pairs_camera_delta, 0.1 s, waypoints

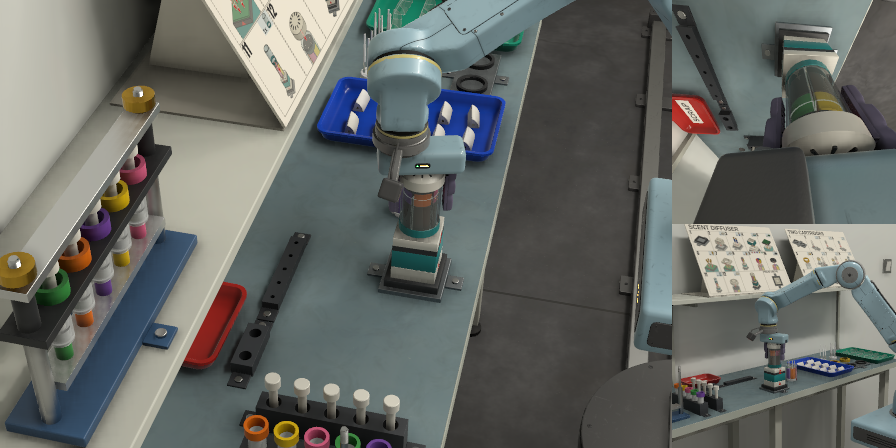R 79 -29 1413, 0 78 63, 100 -3 3, 56. Camera 1001, 0 -78 -63

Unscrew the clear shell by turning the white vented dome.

position x=+1 y=+10 z=-4 rotation rx=+0.0 ry=-12.9 rz=-10.7 grip=-8
